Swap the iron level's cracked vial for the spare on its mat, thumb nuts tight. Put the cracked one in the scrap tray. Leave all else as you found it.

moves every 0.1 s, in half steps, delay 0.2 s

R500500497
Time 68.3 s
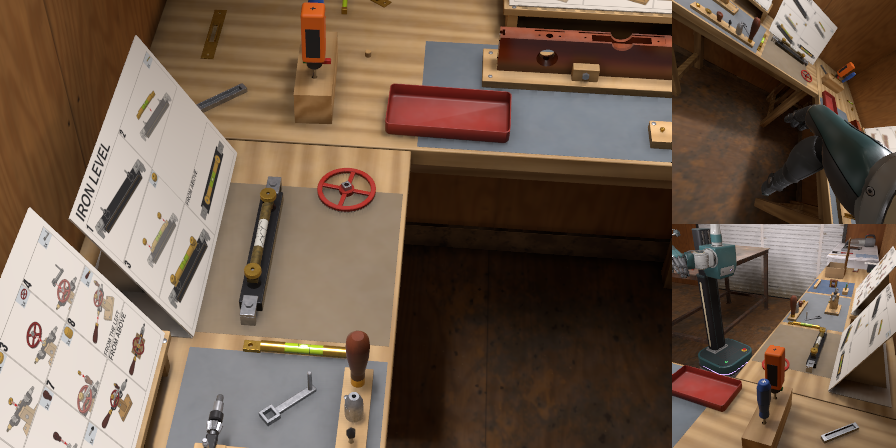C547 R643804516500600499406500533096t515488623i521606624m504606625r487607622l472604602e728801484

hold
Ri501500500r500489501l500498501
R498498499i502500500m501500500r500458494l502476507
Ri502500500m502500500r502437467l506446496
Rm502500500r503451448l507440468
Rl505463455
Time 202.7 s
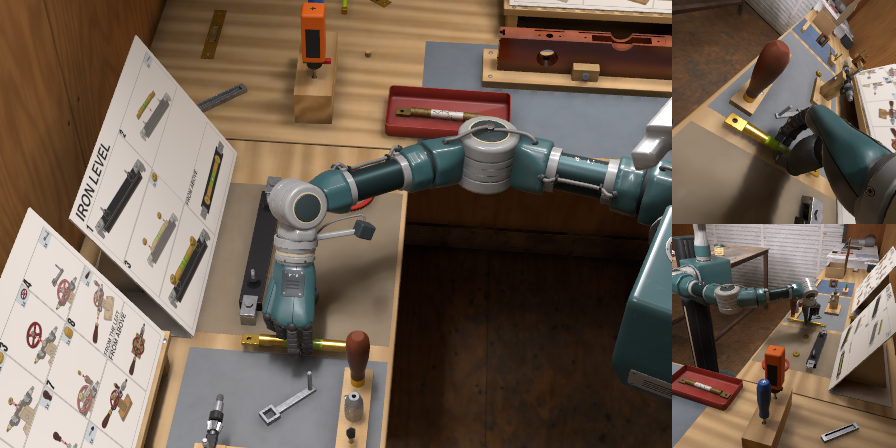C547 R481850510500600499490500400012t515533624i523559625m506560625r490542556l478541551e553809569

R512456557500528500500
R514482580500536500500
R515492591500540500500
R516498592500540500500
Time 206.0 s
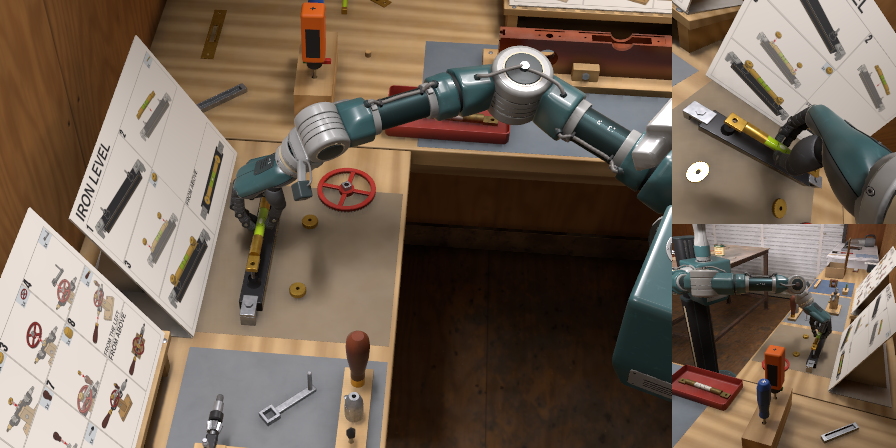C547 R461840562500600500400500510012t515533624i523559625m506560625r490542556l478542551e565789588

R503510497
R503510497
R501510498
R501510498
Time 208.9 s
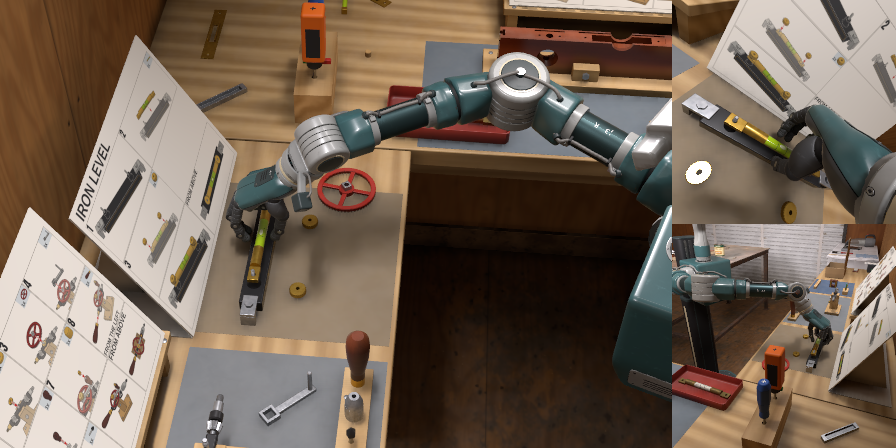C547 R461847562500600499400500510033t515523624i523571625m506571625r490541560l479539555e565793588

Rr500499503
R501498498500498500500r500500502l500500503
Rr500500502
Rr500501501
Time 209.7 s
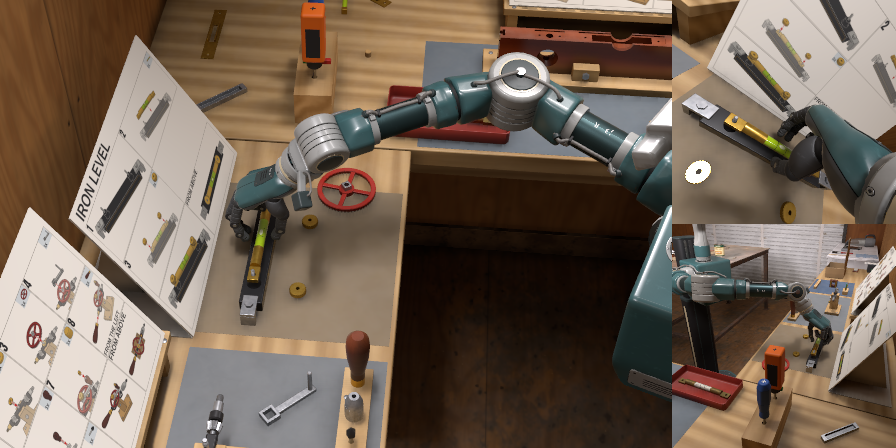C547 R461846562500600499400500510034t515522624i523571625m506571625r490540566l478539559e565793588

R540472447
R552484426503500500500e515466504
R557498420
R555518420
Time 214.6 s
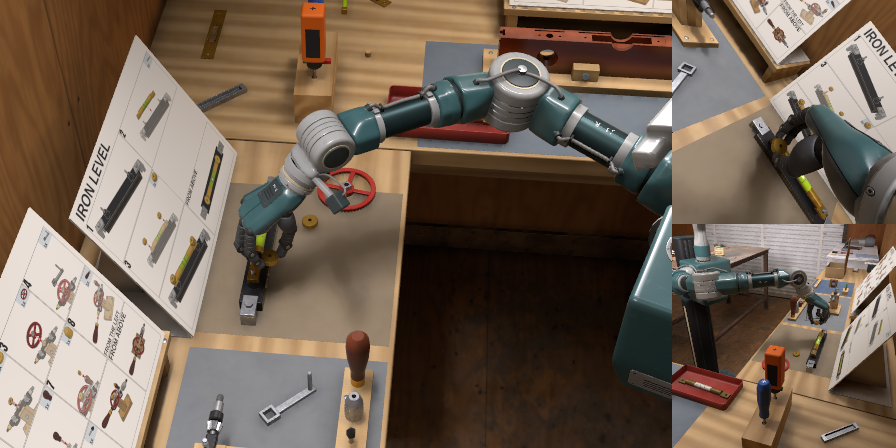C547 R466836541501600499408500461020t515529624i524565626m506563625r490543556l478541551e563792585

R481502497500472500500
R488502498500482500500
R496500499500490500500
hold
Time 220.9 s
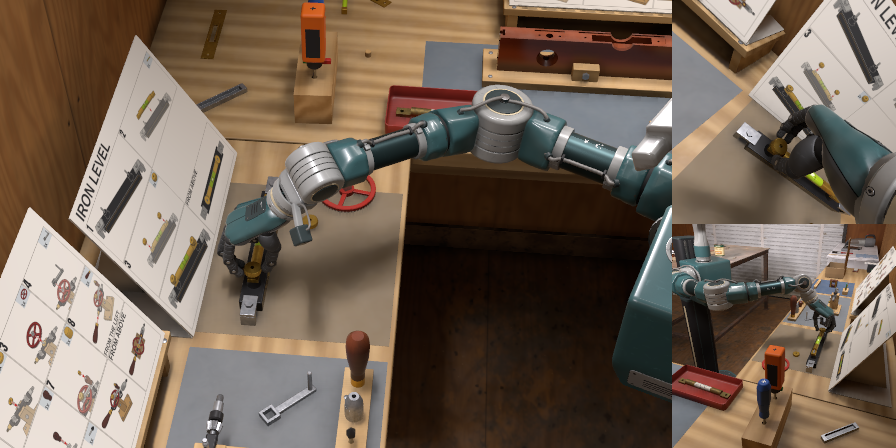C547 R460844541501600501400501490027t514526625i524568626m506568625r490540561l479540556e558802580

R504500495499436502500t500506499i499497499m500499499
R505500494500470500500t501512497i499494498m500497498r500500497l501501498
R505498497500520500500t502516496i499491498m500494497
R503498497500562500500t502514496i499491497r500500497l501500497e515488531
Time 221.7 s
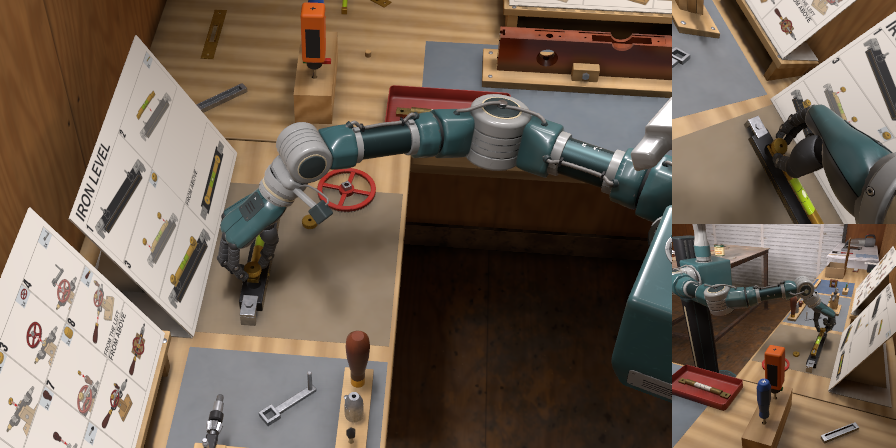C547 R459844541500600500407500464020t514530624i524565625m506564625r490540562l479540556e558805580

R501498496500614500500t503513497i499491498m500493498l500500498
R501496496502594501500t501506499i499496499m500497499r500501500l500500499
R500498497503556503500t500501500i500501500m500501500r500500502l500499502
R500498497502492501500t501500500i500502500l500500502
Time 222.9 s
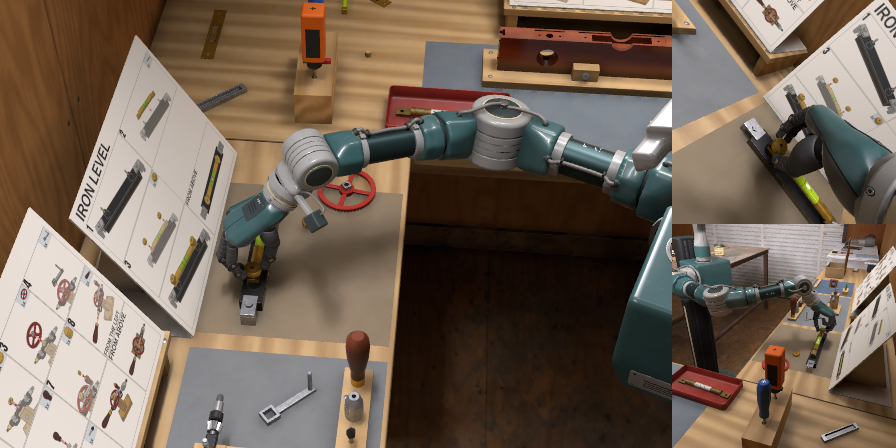C547 R460844541501600500407501464023t515529625i524567626m506567625r491540565l478539558e558807580

R501500498500504500500t500516495i498493497m500494498r500500497l501501497
R501498498500552500500t500513496i499494498m500496499
R501498498500582500500m500496499r500500497l501500498
R501498498500594500500t501514496i499493498m500495498r500500497l500500498
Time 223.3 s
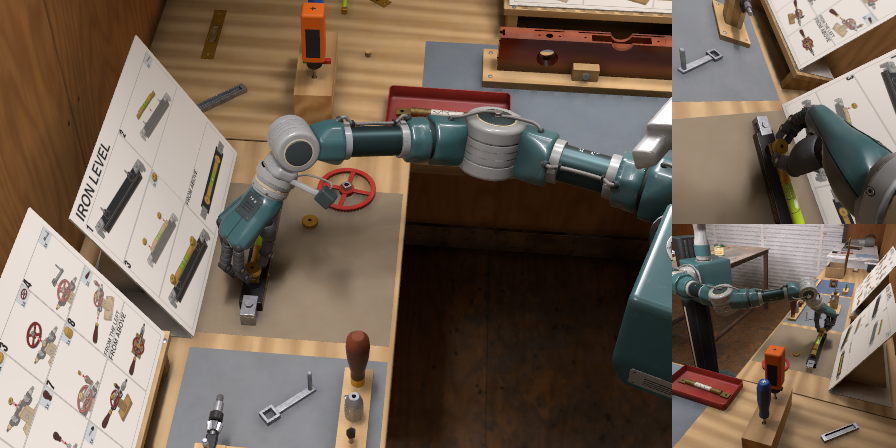C547 R459844541500600500422500437021t515529625i524564626m506565625r490540564l479540558e556808576

R500498497500596500500t502515496i498492498m500494498l500500498e495492493
R498498499500602500500m500493498r500500497l500500498
R498498499500612500500t502516495l500501498
R501498498502598501500m499494498r499501497l500501498
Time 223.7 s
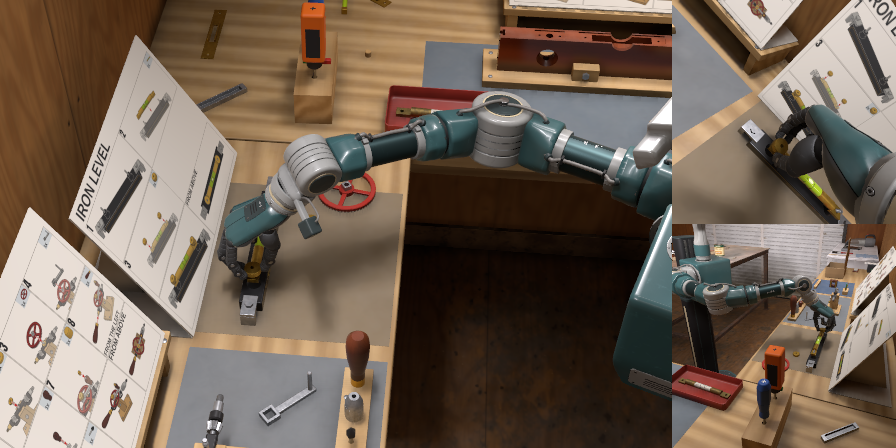C547 R460844540501600500400501492020t514530624i524564626m506565625r491540561l479540555e558805580

R501498498502558501500l500501498
hold
Rr500501499l500501499
hold
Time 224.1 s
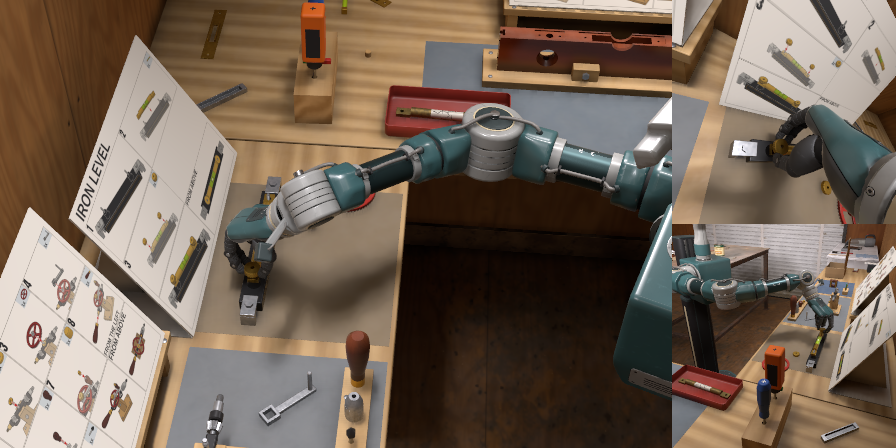C547 R459844540500600500414500551020t513530624i524564625m506565625r490541558l479541552e554803571

Rt503513496i499494498m500496498
R502498501500506500500t501505499i500498499m500498499
R502498501500508500500t500499500i500501500m500501500r500499500l500499500
R502498501501468498500e510496522
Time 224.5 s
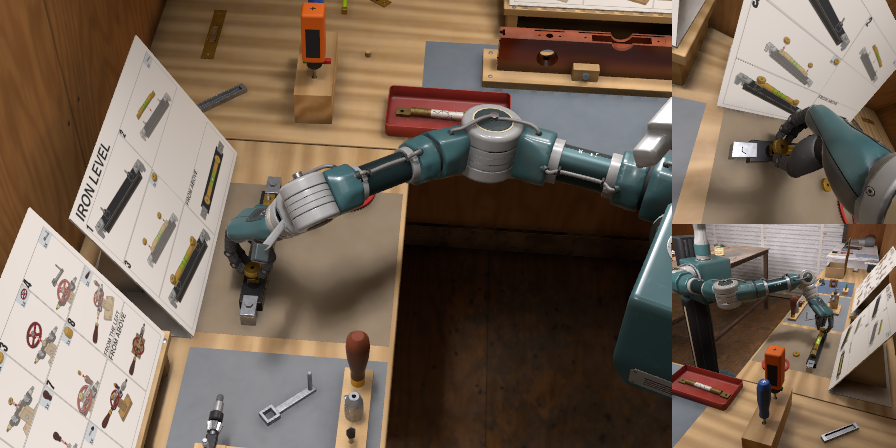C547 R459844540500600500414500552020t514529624i524564625m506564625r490542557l478542551e553803570

R501500498501416498500t500499500i500502500m500502500
R503500503500392500500t500499500i500503500m500503500e525512560
R502498501500394500500t499497500i500505500m500505500r500500501l501500501
R503498497500400500500t501502500i500495500m501496501r500500509l501498508
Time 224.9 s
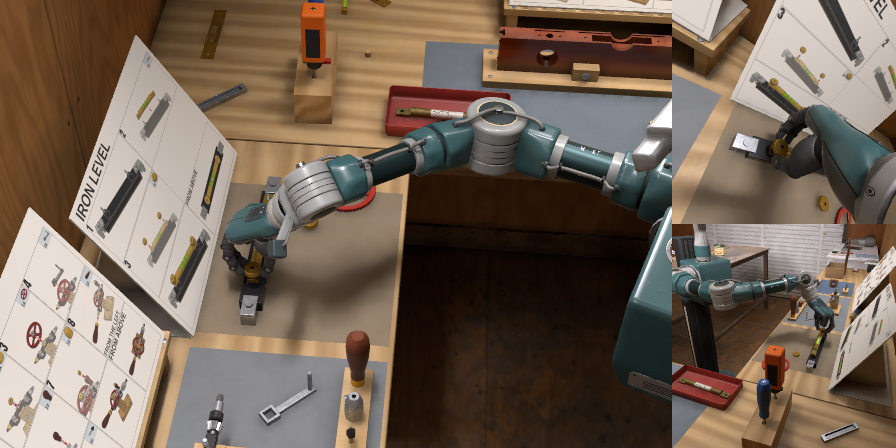C547 R459844540500600501402500522025t514526625i524566625m506566625r490541557l478541551e555803575

R502502494498404499500t501502500i500495500m501496501e495512496
R501498496497406500500t501502500i500494500m500495500
R503498497499426502500t501502499i499497499m500499499
R504500495499458502500t501508498i499494498m500497498
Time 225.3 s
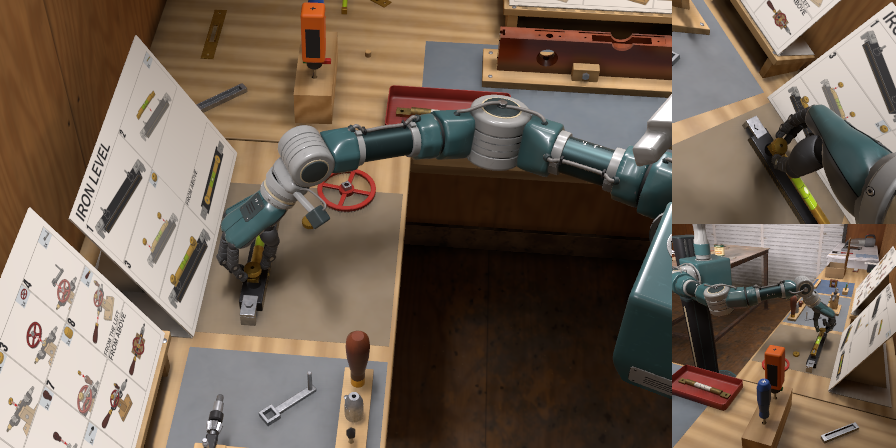C547 R459844541501600501410501456023t515527625i524566626m506565626r490540565l479539559e558806580

R504500498500504500500t501514497i498492498m500495498r500500497l500500497
R503498497500550500500t501516496i499491498m500493498l501500497
R503498497500580500500r500500497e520480535
R501498498500592500500i498491497m500493497r500500497l501501497e514478520
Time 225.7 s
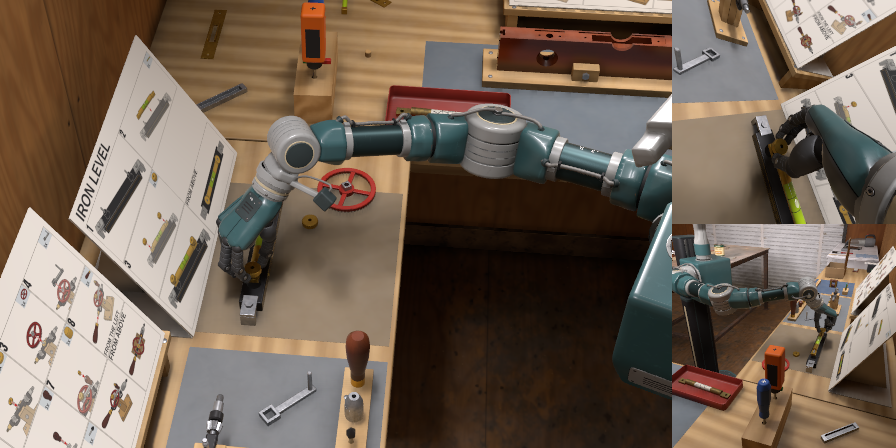C547 R459844541500600500420500440020t514529624i524564626m506564625r490540564l479539558e556807576

R501498498500594500500i498491497e497492495
R501498498500600500500r500500497l500500498
R500498497499610502500r500501497l500500498
R501498498500604503500t501509498i499495499m500496499r500500499
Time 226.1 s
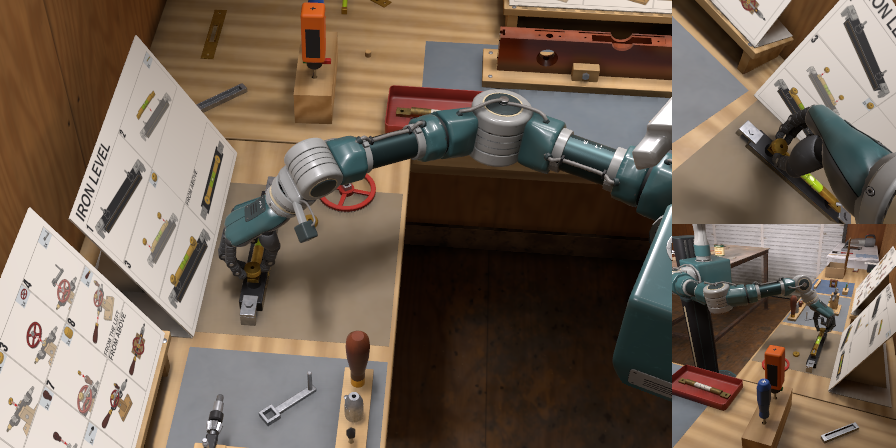C547 R459844541501600500400501498020t514529624i524564626m507563625r490540560l479540554e558804580

R501498498502572501500t500502500i500499500m500499500r500500501l500500501
R501498498500518500500t500499500i500501500m500501500
R501500498500450497500t501499500i500502500m500502500
R503500500501402498500t501499500i500503500m500502500r500500501e528516560
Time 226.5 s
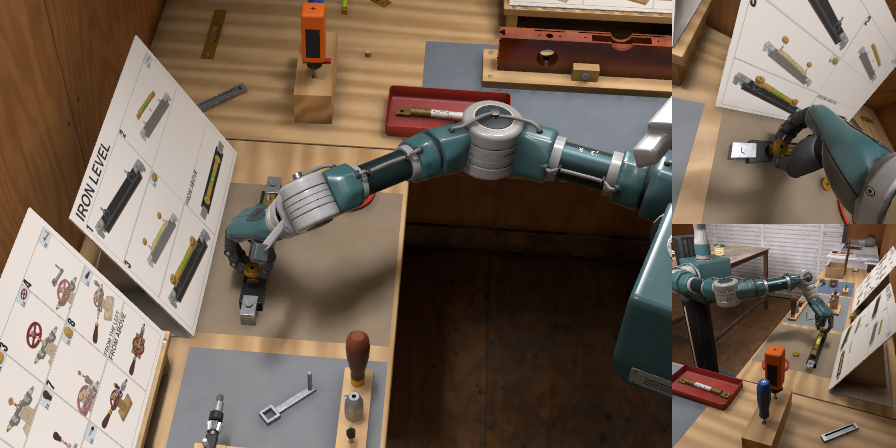C547 R459844541500600500416500554022t513528625i525564626m507564625r490540560l479540554e554802571

R503500500500388500500t500498500i500503500m500503500
R501498498499392502500t501502500i499497500m500498500r500500506l500499505
R501498496499400502500i499493500m500495500
R501498496499404502500i499498499l500500504e492508485
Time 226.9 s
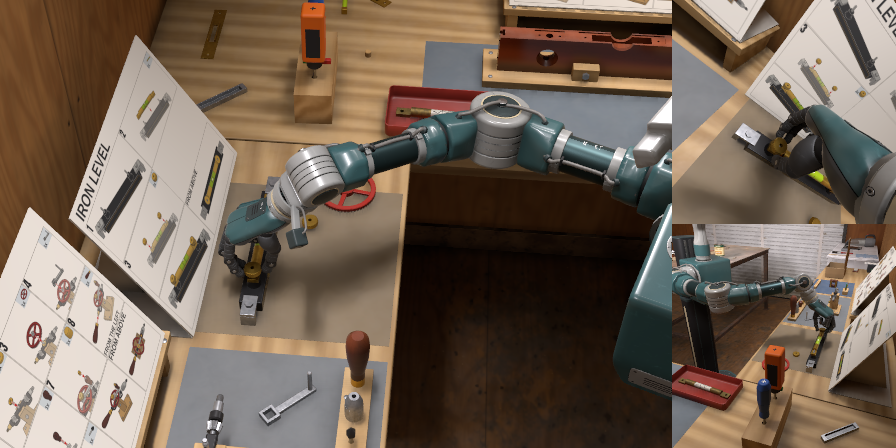C547 R460844541501600500400501496027t514526625i525568626m507567625r491540561l479539555e557804579

R501500496499412502500t500503500i499496499m500499500
R504498495499442502500t500509498i499493498m500498499r500500499l500501499
R505500494498480499500t501514496i499490498m500495498r500500497l501500497
R504498495498530499500t501517495i499490497m499493497l501500497
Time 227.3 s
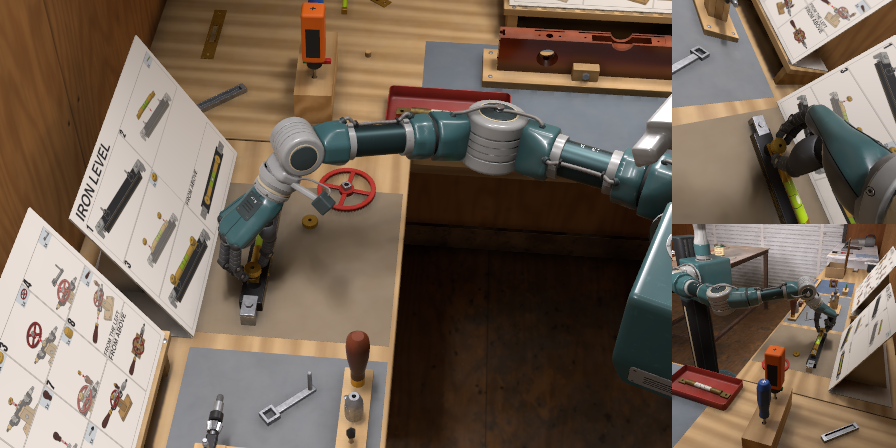C547 R459844541500600500421500438022t515528625i524566626m506564626r490540566l478539560e556807577

R503498497500568500500t502516495i499489497r500500497l501501497
R504498495500590500500r499500497l501500498
R503498497500596500500t505515496i498490497m500494497l500500498e505492507
R501498496499598502500r500500497l500500498
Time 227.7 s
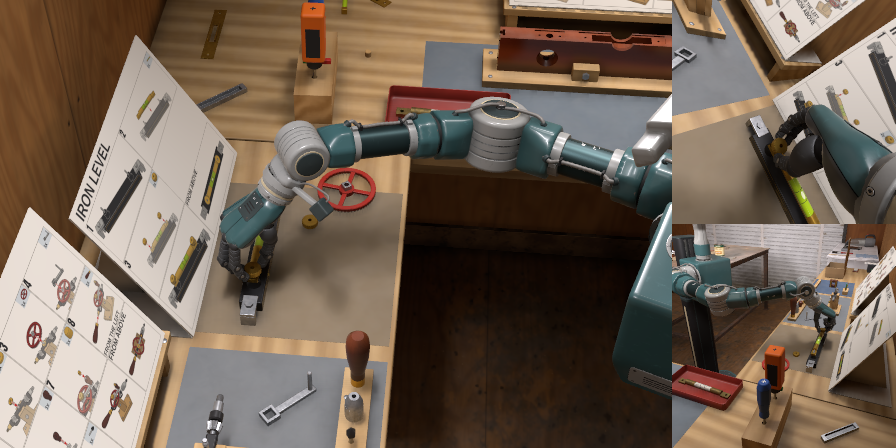C547 R459844541500600500409500459019t512530624i525565626m506563625r491540562l479540556e557807579

R501498496499608502500
R500498494500614500500t504512497i498492498m500496499l500500498
R500498494502588501500t501505499i499497499m500499500r499500500l501500500
R500498494502546501500t499500500i500501500m500501500r499500502l500500501
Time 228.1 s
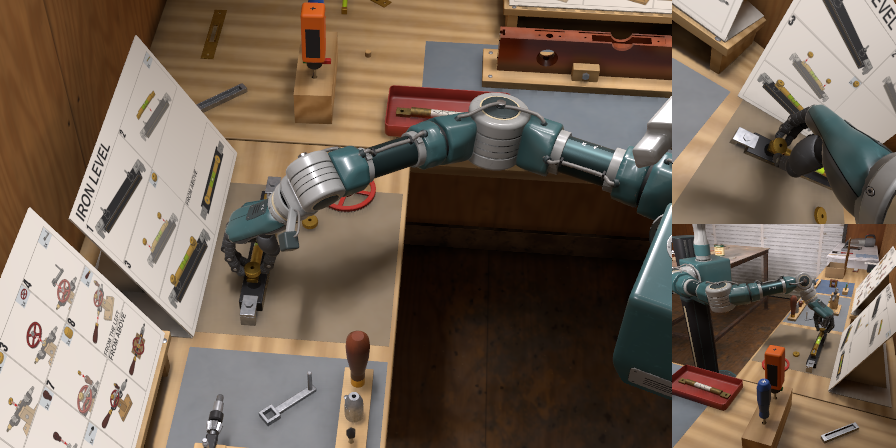C547 R460844541501600499404501528019t514530624i524565626m506562624r490540559l479540554e557804578

R501500498500476500500t501500500i501502500
R501500498501418498500t502499500i500503500m500501500r500500501
R503498500500392500500t502499500i500503500m500502500
R501498498500394503500t501496500i500506500m500505500l501500501
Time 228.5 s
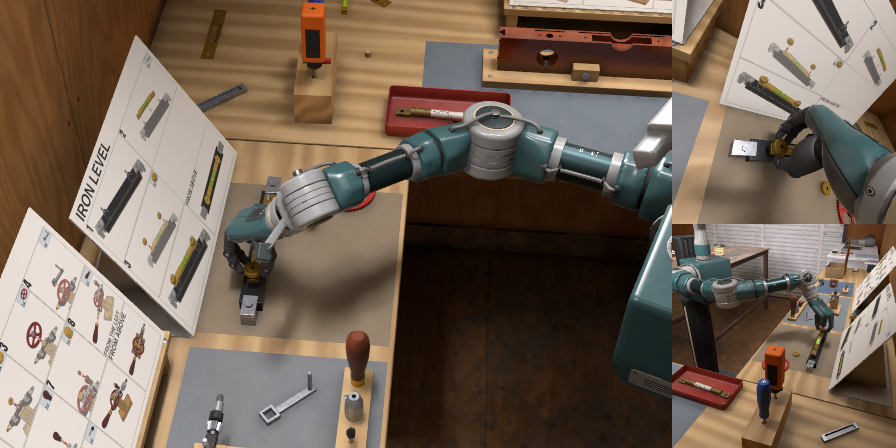C547 R459844541501600500409501540023t512527625i525566626m506564625r490540561l478540554e554803571

R501498498499402502500t502506500i499493500m501496501r500500505l501499505e509504521
R501498498500406500500i499493500m501496501
R500496497499408502500i499492499m500495500
R501500496499426502500t501504498i499495498m500498498
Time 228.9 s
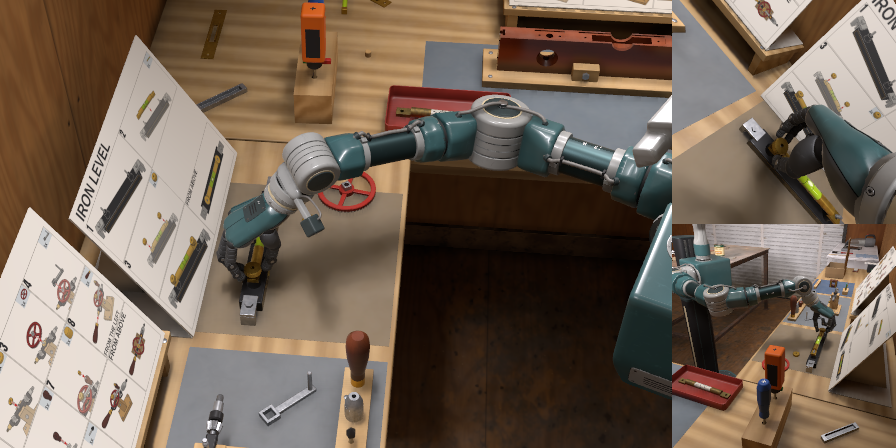C547 R460844541501600500404501470023t514528625i524566626m506566626r490540564l479539558e558807580

R504500495499458502500t501510496i499493497m500495497r500500498l500501499
R504498495500506500500t502517495i499491497m500494497r500500497l500500497
R503498497500552500500t502517495i499490497l501500497
R503496497502582501500m499494498r500500497l501501497e517482535
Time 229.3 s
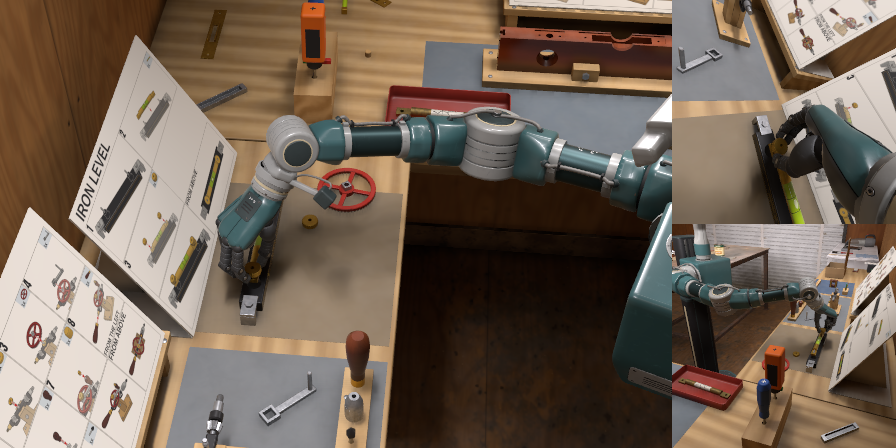C547 R459844541500600500424500435020t514529624i524565626m507564625r490540565l479539559e555808575

R503498497502594501500r500500497l501501498e507484519
R503498497500596500500m499493497l500500498e497496495
R500498497500602500500r500501497l500500498
R500496497500612500500
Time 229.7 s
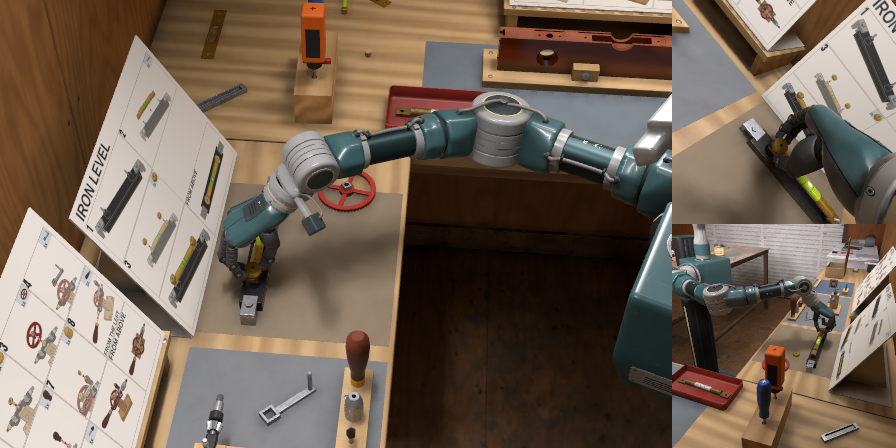C547 R460844541500600500401500484020t513530624i524565625m506564625r490540561l479540555e558806581

R501496496502598501500r500501497l500501498
R500496497502556501500
R500496497502520501500
Rt507516496i498492498r500501499l500501499
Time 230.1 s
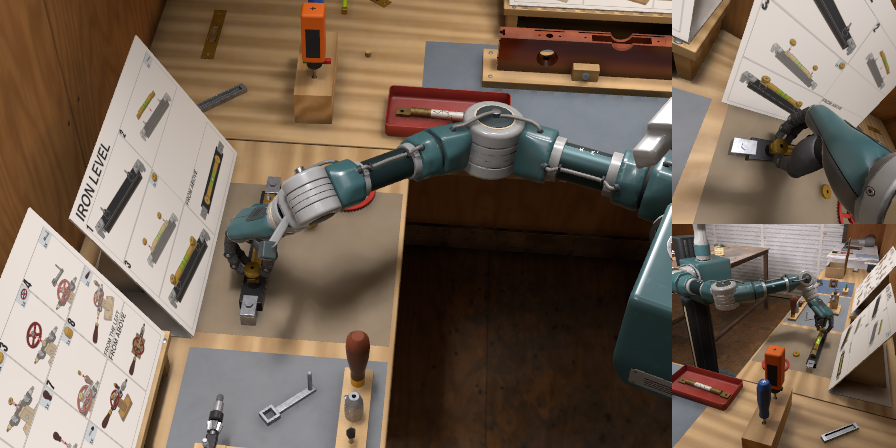C547 R460844541500600499413500549020t512530624i524564625m506564625r490541558l479540552e554804573

hold
Rt506513497i499494499m500494498
R501496498501506498500t502505499i500498499m500498499
R501498498500508500500t499500500i500500499m500501500r500499500l500499501
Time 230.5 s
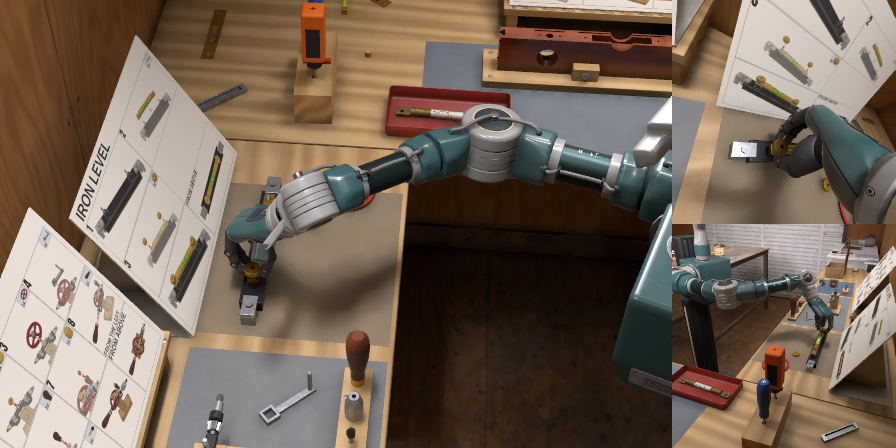C547 R459844541500600500414500552020t512529624i524564626m506564625r490542557l478541551e554803571

R501498498500468500500t499499500i500501500m500501500
R501500498500418500500t500499500i500502500m500502500
R502500501501394498500t501498500i500503500m500503500
R503500500500396500500t500496500i500504500m500504500
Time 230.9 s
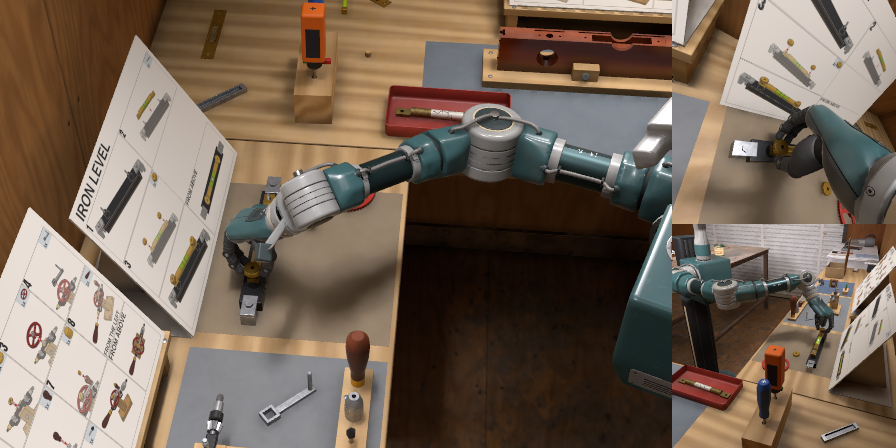C547 R459844540500600500409500541023t511527624i524565626m506566625r490541557l478541552e554804571

R501500498500402500500t504502500i499495500m500496500r500499509l501498507
R501500498499406502500t504502500i499495500m500495500e502488504
R501500498499408502500i500494500
R503496500499424502500t501502500i500498500m501500500
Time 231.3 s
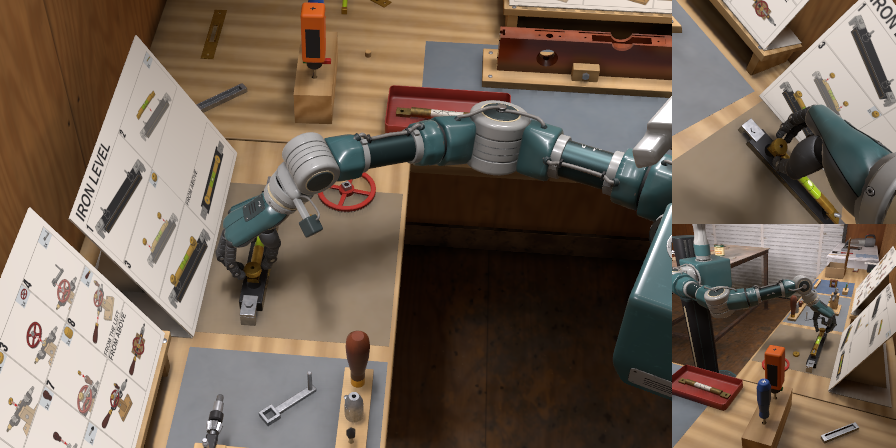C547 R459844541501600500404501472025t513526625i524566626m506566625r490540562l478539556e558809579

R504502495499456502500t500507498i499495498m500498499l500501500
R503500497500500500500t501513497i498492498m500495498r500500497l501501498
R504500498500546500500t501512497i499493498
R503498500500576500500r500500497l501500497
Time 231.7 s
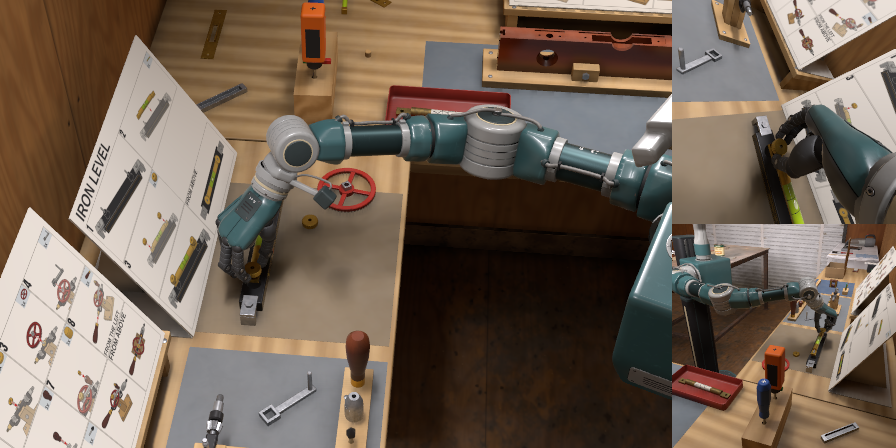C547 R459844541500600500424500435022t515528624i524564626m506564625r490540566l479539559e555807575

R501498498500588500500r500500497e515468523
R501500498500592500500t502512497i499492498m500494498r500500497l500500498e498478499
R501500498500596500500t503514496i498492497m500493497r500500497l500500498e490502478
R501500498500606500500t503515496i498491497r500500497l500500498
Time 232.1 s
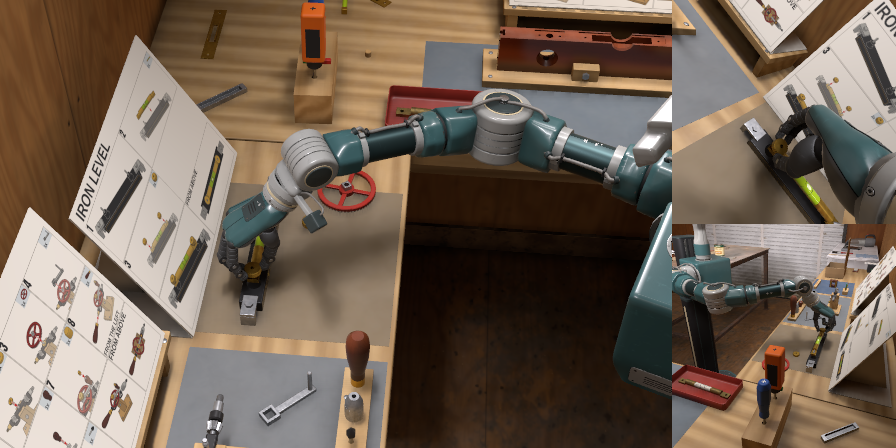C547 R459844541500600500402500479020t514529624i524564626m506564625r490540561l479539556e558804581

R500498497500608500500t502510497i499494498m500495498r500500498
R500498497502580501500t500503499i500498500m500499500r500500501l500500501
R501498498502532501500t499500500i500501500m500501500
R501498498501462498500t501499500i500502500m500502500
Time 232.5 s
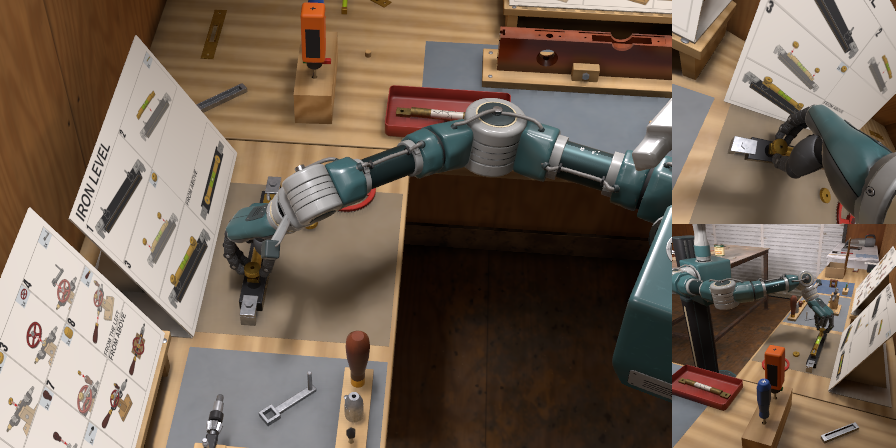C547 R459844541500600500412500548020t514528624i525563625m507563625r491540559l479539553e555803573

R501500498500410497500t501499500i500503500m500502500
R503500500498390499500t501498500i500503500m500503500
R503500500499394502500t500497500i500504500m500504500
R503498497499400502500t501505500i499494500m500496500r500500506l500500505e509502518
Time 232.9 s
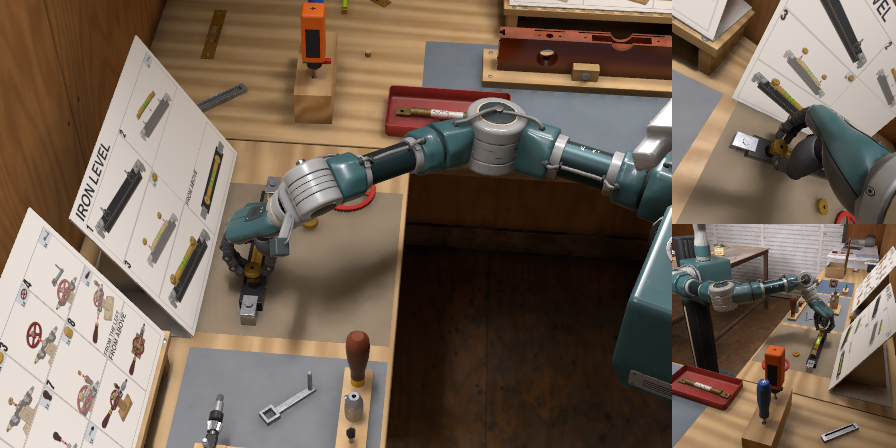C547 R459844541501600500402501519025t514526624i525566626m507566625r491540560l479539555e556804575

R500498497499404502500i499494500m500496500
R500496497499408502500i499499499m500496500
R502502494499432502500t501501500i499496499m500499500
R504500495499466502500t501507498i499493498m500498499r500501499l500500499
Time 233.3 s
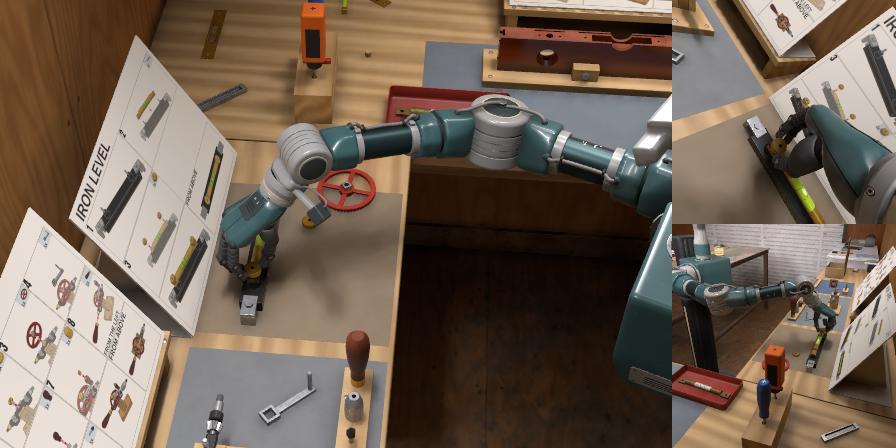C547 R459844541501600501412501453022t514528624i524566626m506565625r491540566l479539559e558806580

R503498497500516500500t501513496i499490498m500495498r500500497l500500497
R503498497500560500500t501516495i499489497m499493497l501500497
R503498497500586500500r500500497
R503498497499594502500t503515496r500500497l501501498
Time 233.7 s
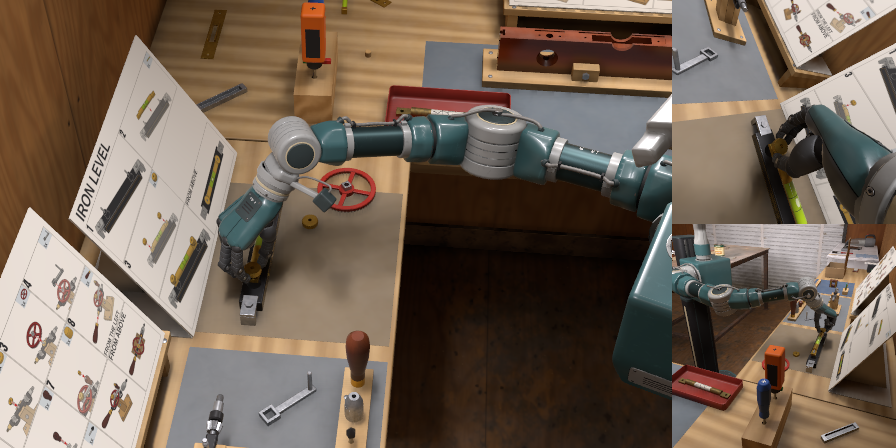C547 R459844541501600500418500443020t514529624i524565626m507564625r491540564l478539558e556808576

R501498498500596500500l500500498e495496490
R501498498500604500500t504515496m500494498r500500497l500500498
R500498497500614500500t504514496
R500498497502596501500t502507498i499496499m500497499r500500499
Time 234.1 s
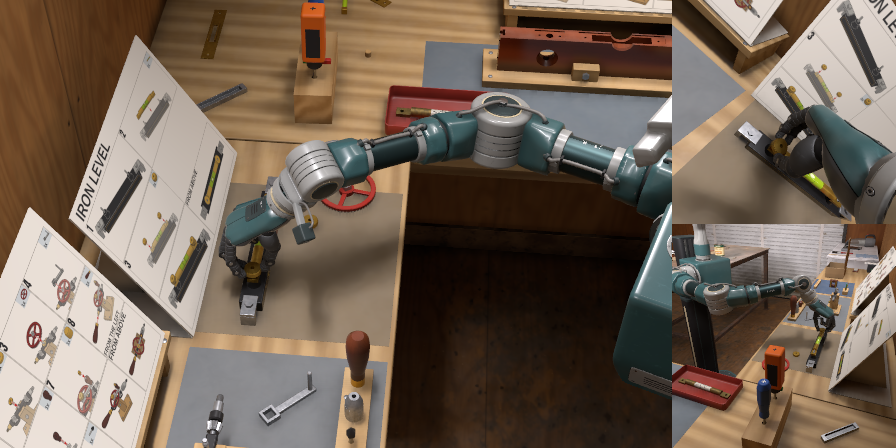C547 R459844541500600500400500503019t513530624i525564626m506563625r491540561l479540555e558805580

R500498497502560501500t499500500i500501500m500501500r500500502l500500501
R501498498500496500500t500500499i500502500m500502500
R501500498500432497500t501500500i500503500m500502500r500500501
R503500500501396498500t502499500i500503500m500502500
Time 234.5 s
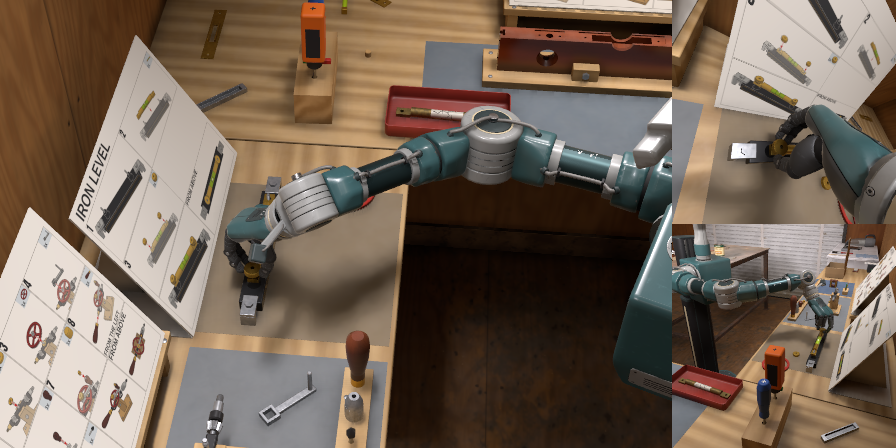C547 R459844541500600500416500555022t511527624i524565626m506564625r491540561l479540555e553804570

R503500500500394500500t501498500i500503500m500503500
R501498498499400502500t502500501i499496500m500498501r499500505l500499504
R501500498499404502500i499494500m500496501
R501500498499408502500t501500500i499494500m500495500
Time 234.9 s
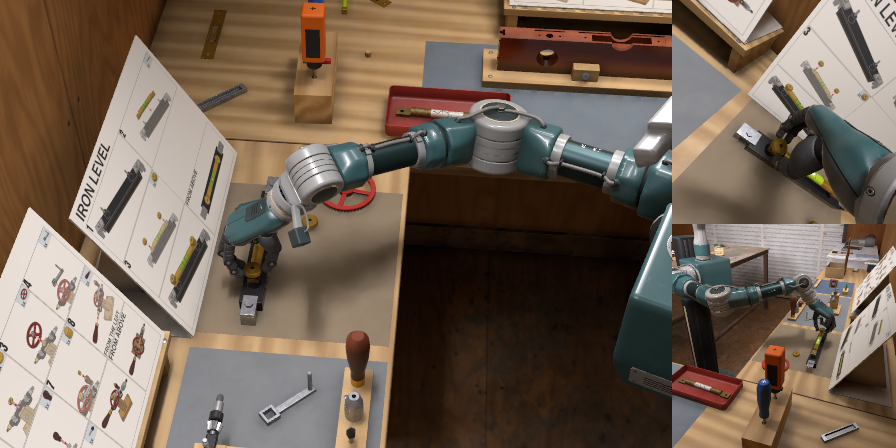C547 R460844541501600500400501493027t513526624i524568626m506567625r491540561l479540555e557807579

R503500497500416500500i500499499m500494499r500501501e485476469
R504500495500446500500t500504499i500496499m500498499
R504496495500484500500t501510498i499493498m500496498r500501499l501500499
R505500497498532499500t502516496i499490497m500494497r500500497l501500497
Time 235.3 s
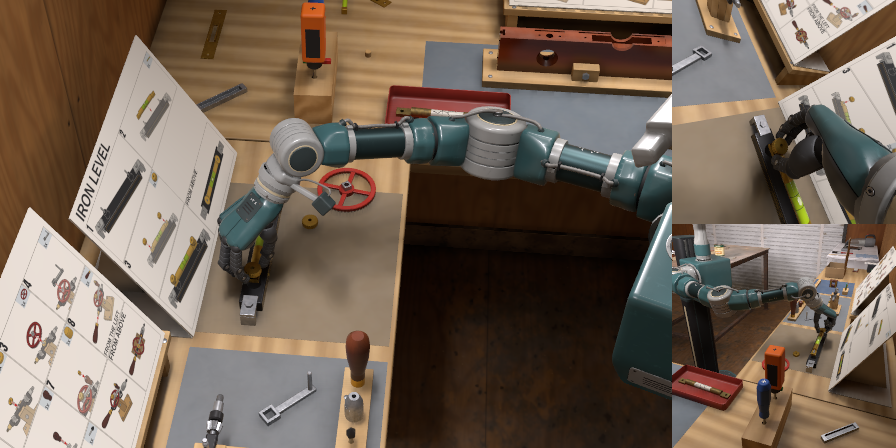C547 R459844541500600501422500438023t515526624i524566626m506562626r490540566l478539559e556809577

R505498497498568499500t502517496i498490497m500492497
R505498497499588502500t503516496r500500497l501500497
R504498495499592502500i498490497r500500497e504486508
R501498496500594500500t504514496i498489497l501501498
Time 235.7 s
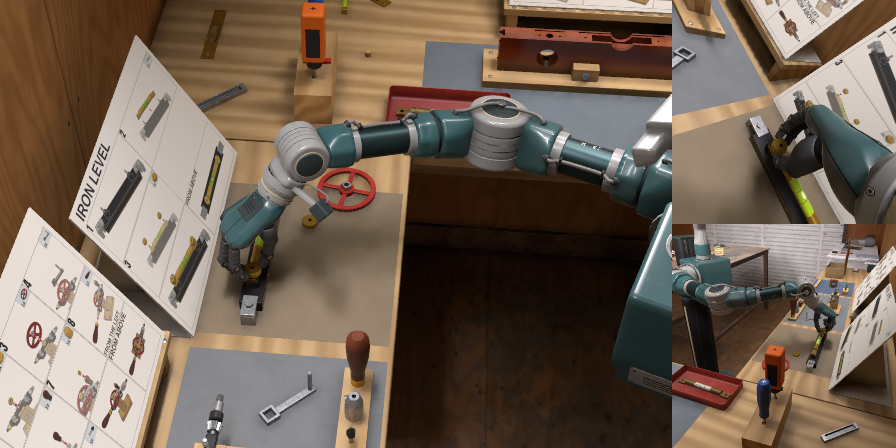C547 R459844541500600500408500460019t513529624i524565626m506562625r490540563l479539556e557806579

R501498496500604500500r500500497l500500498
R501498496500614500500
R501498496502586501500r500501497l500500498
R500498494502542501500
